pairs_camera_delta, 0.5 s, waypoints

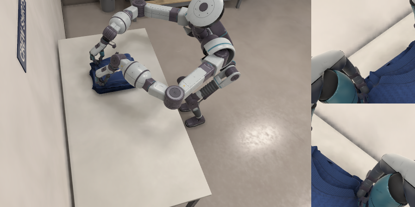R -436 -322 1920, -6 57 82, -92 28 -27, 0, tips 21 54 150, 30 72 154, 6 66 152. L -371 -156 1807, -6 57 82, 97 -15 18, 0, tips 22 -55 150, 29 -73 155, 6 -67 152. Base. Camera 1509, 6 -57 -82

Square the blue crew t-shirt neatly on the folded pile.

R: position x=-1 y=+5 z=+5 rotation rx=+0.9 ry=+2.8 rz=-2.0 thumb thumb_x=+2 thumb_y=+9 thumb_z=-3 index index_x=+0 index_y=-12 index_z=-4 middle middle_x=+1 middle_y=+0 middle_z=+0 | L: position x=-2 y=+4 z=+5 rotation rx=+0.9 ry=+2.8 rz=-1.9 thumb thumb_x=+1 thumb_y=-10 thumb_z=-4 index index_x=+0 index_y=+14 index_z=-5 middle middle_x=+0 middle_y=+1 middle_z=-1 | base forward=+0 left=+0 turn_left=+0.0
